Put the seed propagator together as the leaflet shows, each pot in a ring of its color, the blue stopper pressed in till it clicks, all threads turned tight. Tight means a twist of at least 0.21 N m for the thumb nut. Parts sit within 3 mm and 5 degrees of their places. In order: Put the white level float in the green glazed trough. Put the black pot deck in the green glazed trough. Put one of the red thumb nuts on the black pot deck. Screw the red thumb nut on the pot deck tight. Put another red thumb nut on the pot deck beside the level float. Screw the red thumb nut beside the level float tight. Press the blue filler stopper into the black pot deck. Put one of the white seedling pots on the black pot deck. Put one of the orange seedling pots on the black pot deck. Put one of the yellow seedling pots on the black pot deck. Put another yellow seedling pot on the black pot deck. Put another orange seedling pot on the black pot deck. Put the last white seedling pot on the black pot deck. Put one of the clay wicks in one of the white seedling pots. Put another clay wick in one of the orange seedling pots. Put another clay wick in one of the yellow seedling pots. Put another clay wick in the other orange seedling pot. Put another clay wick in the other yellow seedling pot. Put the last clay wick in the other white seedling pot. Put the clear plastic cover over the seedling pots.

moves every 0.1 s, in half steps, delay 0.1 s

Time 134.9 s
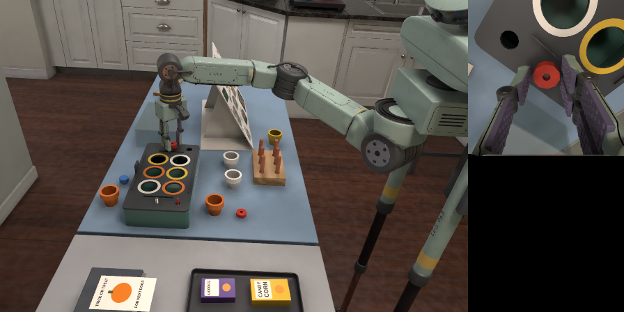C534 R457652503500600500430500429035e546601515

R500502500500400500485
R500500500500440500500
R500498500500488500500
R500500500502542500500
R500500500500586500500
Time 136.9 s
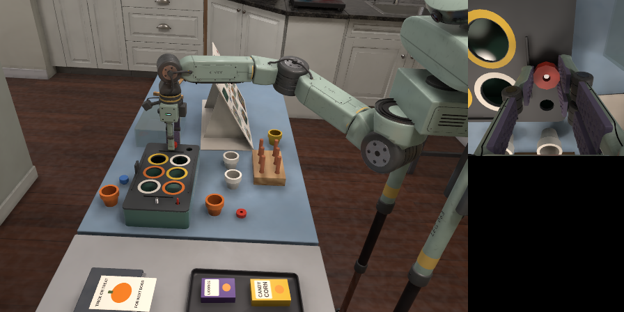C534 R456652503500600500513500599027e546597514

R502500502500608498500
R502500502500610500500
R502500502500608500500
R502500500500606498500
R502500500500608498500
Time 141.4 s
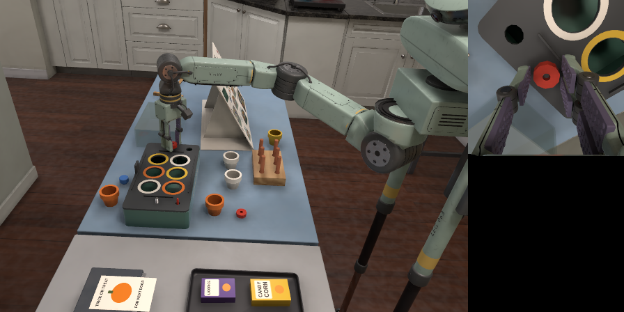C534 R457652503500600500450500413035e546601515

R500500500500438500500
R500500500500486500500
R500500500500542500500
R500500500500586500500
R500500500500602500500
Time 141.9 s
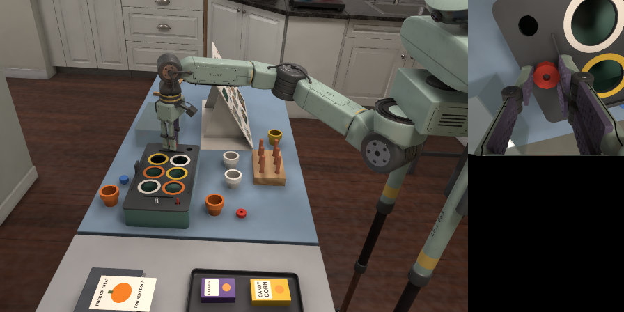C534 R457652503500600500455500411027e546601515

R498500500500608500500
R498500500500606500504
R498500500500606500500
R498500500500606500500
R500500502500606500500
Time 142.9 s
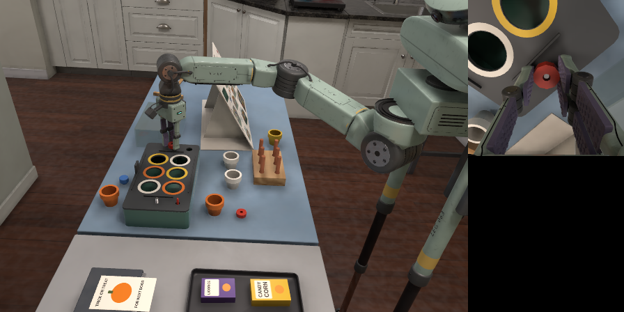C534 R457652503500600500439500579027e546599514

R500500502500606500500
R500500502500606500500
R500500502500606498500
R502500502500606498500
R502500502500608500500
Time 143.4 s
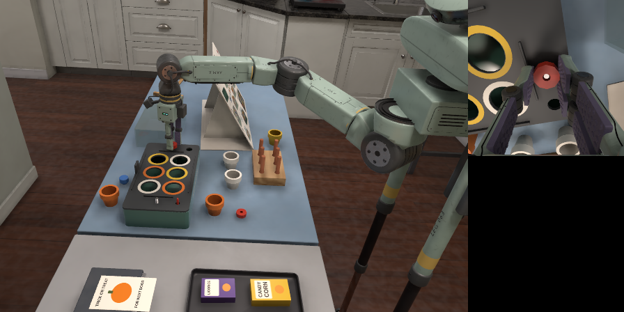C534 R456652503500600500534500594027e546597514

R502500502500608500500
R502500502500608500500
R502500500500608498500
R502500500500606498500
R502500500500604500500
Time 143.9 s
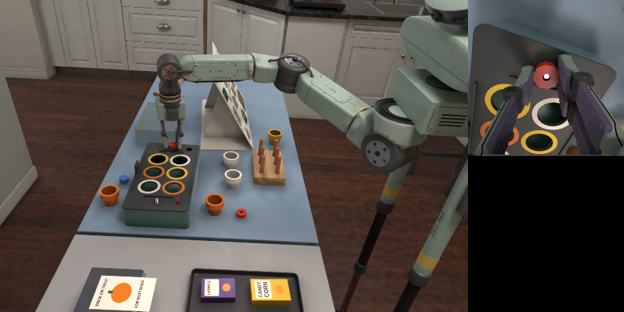C534 R456652503500600500598500521027e546594513

R502500500500606500500
R502500500500606498500
R502500500500608500500
R502500500500608500500
R500500500500602500500
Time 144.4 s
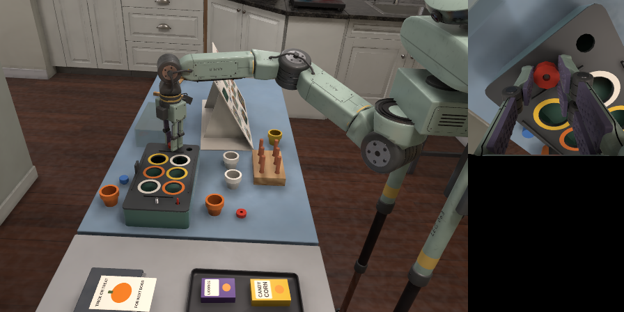C534 R457653503500600500570500429027e547591513

R500500498500562498500
hold
hold
hold
R500500500500498500510
R500500500500490500508
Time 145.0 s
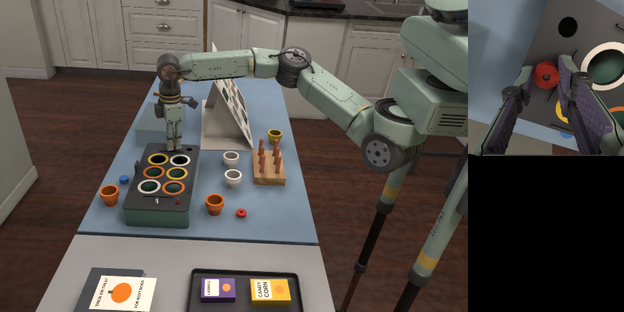C534 R457653503500600500539500408027e546589512

R500500500498454500500
R500500500498416500500
R500500502500398500500
R500500500500394500500
R500500500500392500500
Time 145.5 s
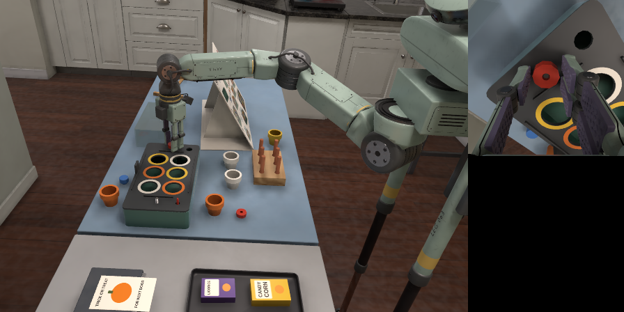C534 R457652503500600500586500449035e546592512

R500500500500394500500
R500500500500394500500
R500500500500392500500
R500500500500394500500
R500500500500394500500
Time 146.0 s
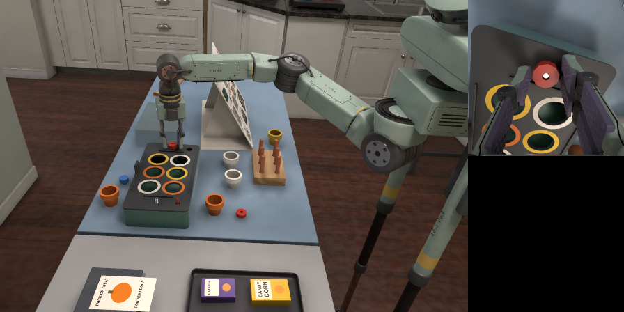C534 R457652503500600500593500537035e546594513

R500500500500392500500
R500500500500394500500
R500500500500392500500
R500500500500394500500
R500500500500394500500
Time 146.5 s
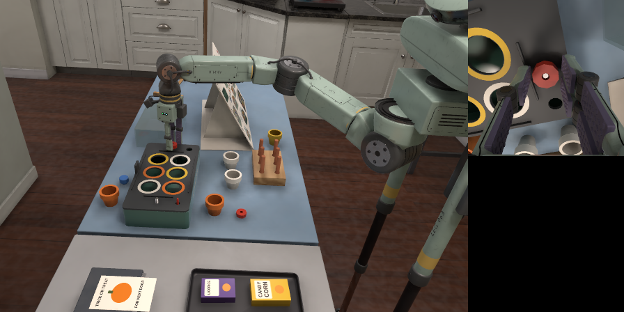C534 R457652503500600500518500598035e546596514

R500500500500396500500
R500500500500394500500
R500500500500394500500
R500500500500394500500
R500500500500392500500
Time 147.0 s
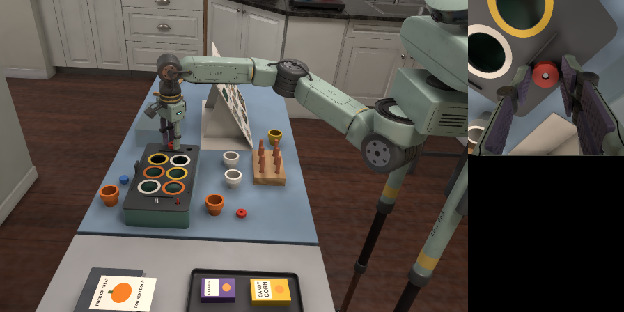C534 R457652503500600500427500568035e546599514

R500500500500394500500
R500500500500394500500
R500500500500394500500
R500500500500392500500
R500500500500392500500
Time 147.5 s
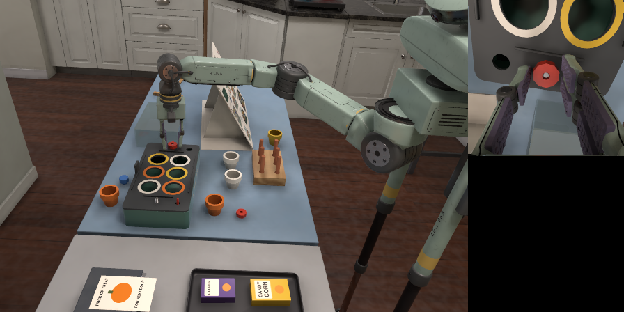C534 R457652503499600500406499465035e546601515

R500500500500392500500
R500500498502394500500
R500500498502400500485
R500500500500438500500
R500500502500488500500
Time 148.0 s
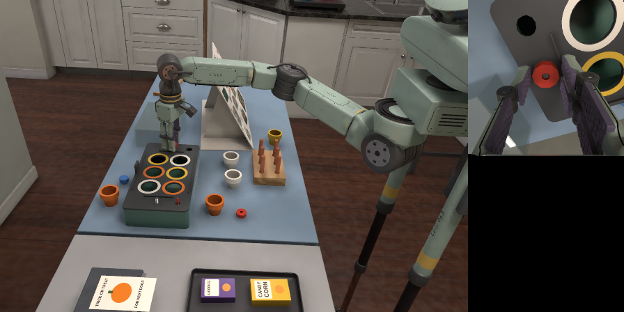C534 R457652503500600500468500405034e546602515

R500500500500542500500
R500500500500584500500
R500500500500604500500
R500500500500610500500
R500500500500606500504
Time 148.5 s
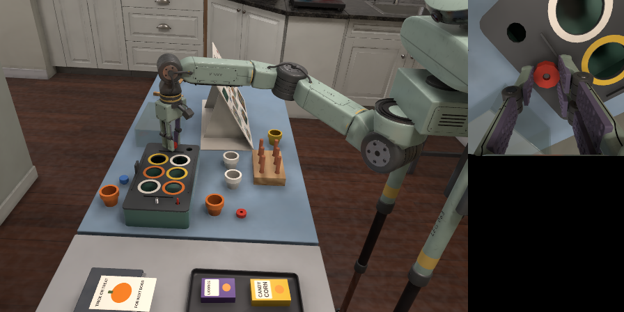C534 R457652503500600500431500428027e546601515

R500500500500606500500
R500500500500606500500
R498500500500608500500
R498500500500608500500
R500500502500608500500
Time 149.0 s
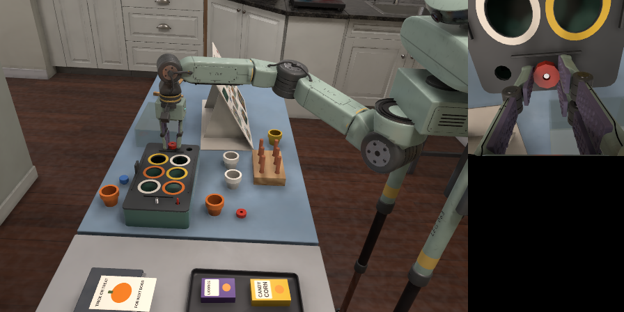C534 R457652503500600500402500520027e546599514

R500500502500606500500
R500500502500608500500e500500500
R500500502500608500500
R500500502500608500500
R500500502500606500500
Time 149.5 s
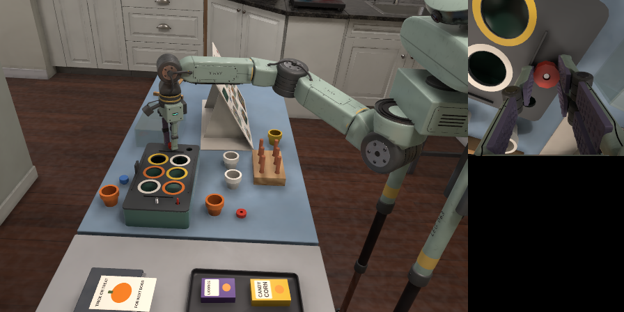C534 R457652503500600500465500594027e546598514

R500500502500608500500
R500500502500608500500
R500500502500606500500
R502500502500606500500
R502500502500606500500
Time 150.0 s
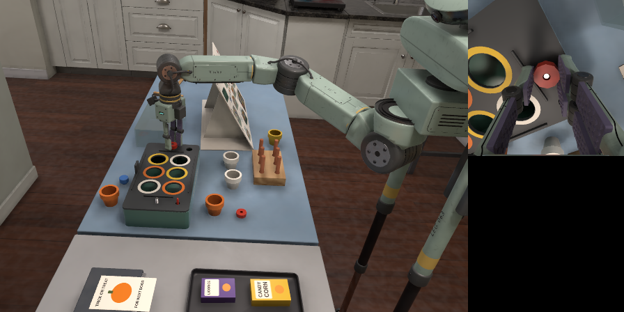C534 R456652503500600500568500574027e546595514

R502500502500610500500
R502500500500610500500
R502500500500606500500
R502500500500606500500
R502500500500608500500
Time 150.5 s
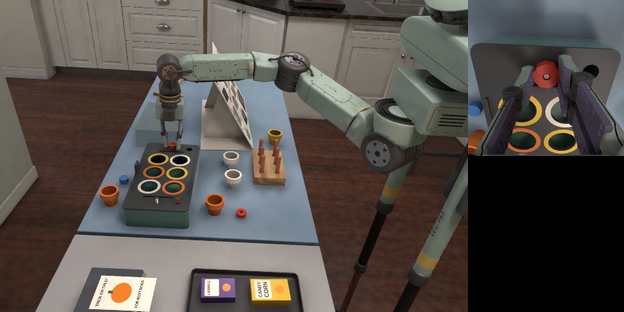C534 R456653503500600500600500492027e546593513

R502500500500606500500
R502500500500606500500
R502500500500600500500
R500500500500562500500
hold
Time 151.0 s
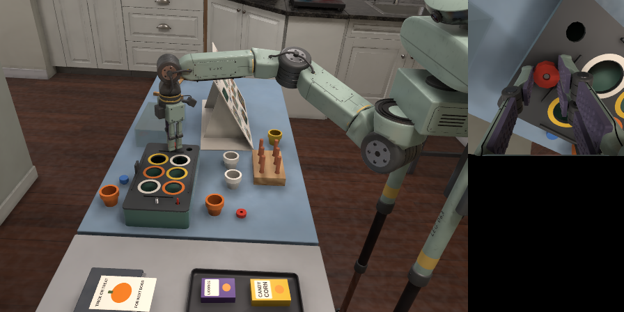C534 R457653503500600500548500412027e547589512

hold
R500500500500500500500
R500500500500500500510
R500500500500498500508
R500500500500490500500
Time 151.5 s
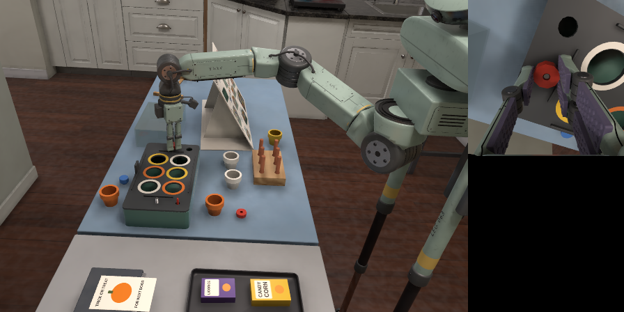C534 R457653503500600500539500408028e547588511

R500500500500456500500
R500500500500416500500
R500500500500398500500
R500500500500394500500
R500500500500392500500
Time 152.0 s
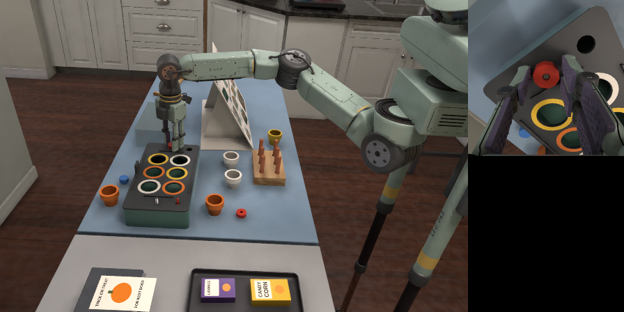C534 R456652503500600500585500448035e547590512

R500500500500392500500
R500500500500396500500
R500500500500396500500
R500500500500394500500
R500500500500394500500
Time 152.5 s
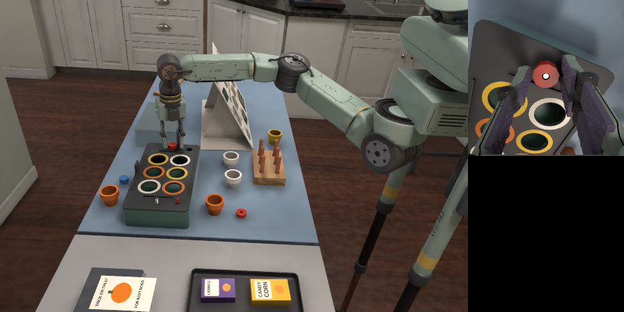C534 R457652503500600500590500544035e546594513

R500500500500394500500
R500500500500396500500
R500500500500394500500
R500500500500396500500
R500500498500396500500
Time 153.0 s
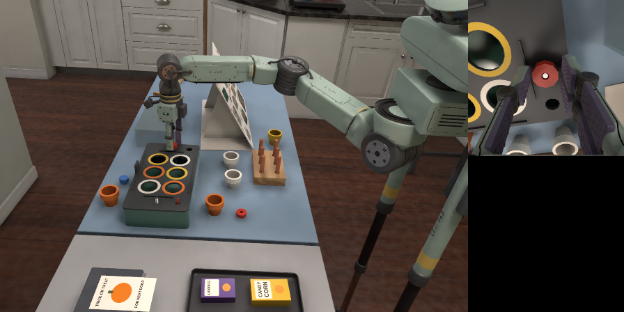C534 R457652503500600500511500599035e546596514

R500500500500396500500
R500500500500394500500
R500500500500394500500
R500500500500396500500
R500500500500394500500
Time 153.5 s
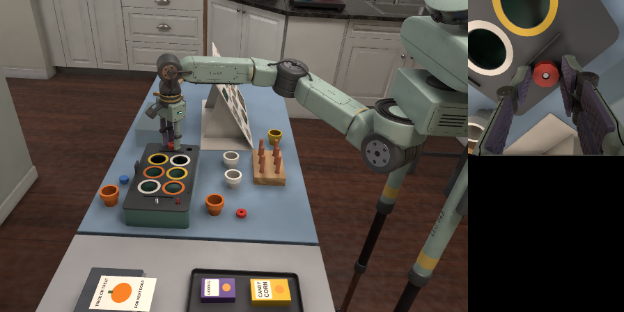C534 R457652503500600500422500563035e546598514

R500500500500396500500
R500500500500402500485
R500500500500440500500
R500500500500486500500
R500500500500542500500
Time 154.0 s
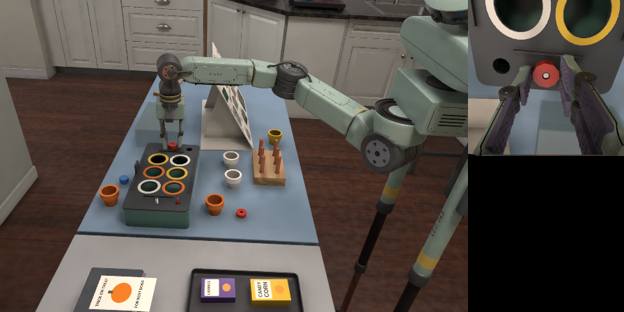C534 R457652503500600500400500493028e546600514

R500500500500584500500
R500500500500604500500
R500500500500606500500
R500500500500604500500
R500500500500606500504
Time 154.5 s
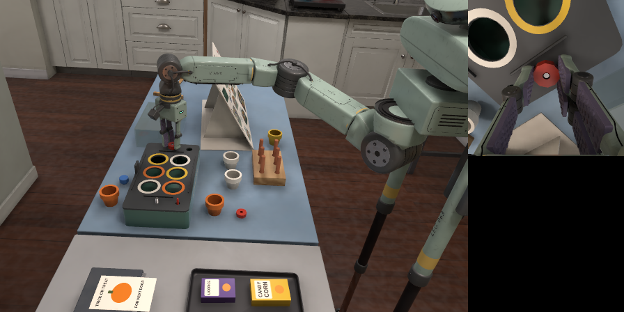C534 R457652503500600500426500567027e546599514

R500500500500608500500
R500500500500604500500e496498499
R500500500500604500500
R500500502500604500500
R500500502500606500500
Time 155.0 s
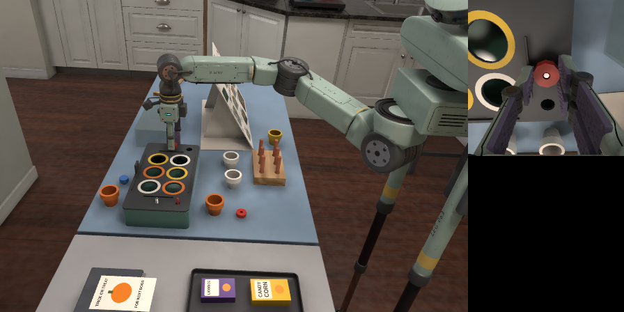C534 R457652503500600500526500597027e546597514

R500500502500606500500
R500500502500604500500
R500500502500604500500
R500500502500588500500
R500500502500574498500
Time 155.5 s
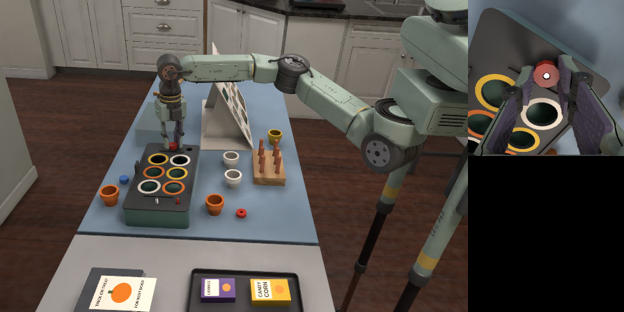C534 R456652503500600500590500543027e546595514

R502500500500554498500
R502500500500540500500
R502500500500524500500
hold
hold
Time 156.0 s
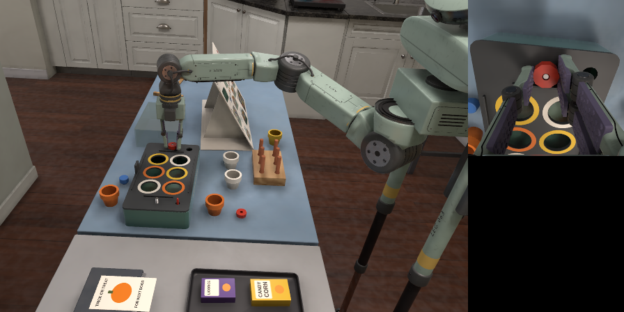C534 R457652503500600500600500507027e547593513

R500500500500502500510
R500500500500502500509
hold
hold
R500496498500500500506
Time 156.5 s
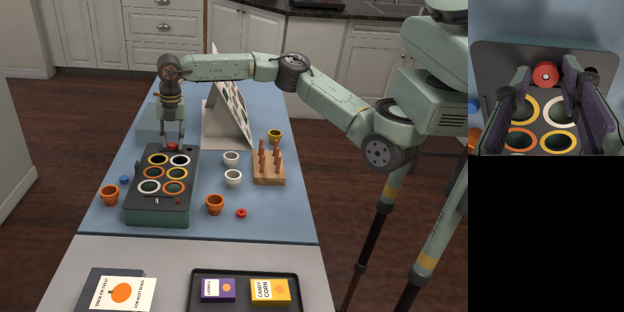C534 R457653503500600500600500506036e547593513

R503478495
R508460490500494500500
R527460474500468500500
R545474452500438500500
R559494439500420500500
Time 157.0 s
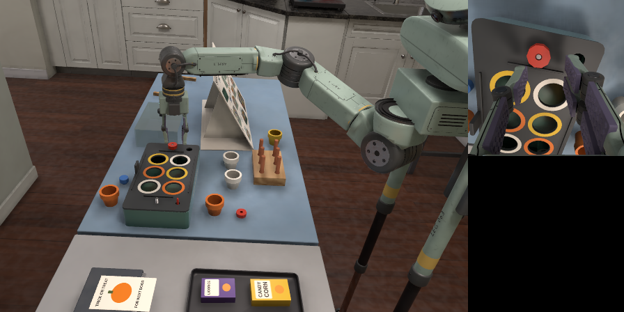C534 R462645497499600500596500529042e551589515

R565506430500412498500
R569512427500408498500
R569514427500406498500e527516523
R569516427500406498500
R568516425498408498500
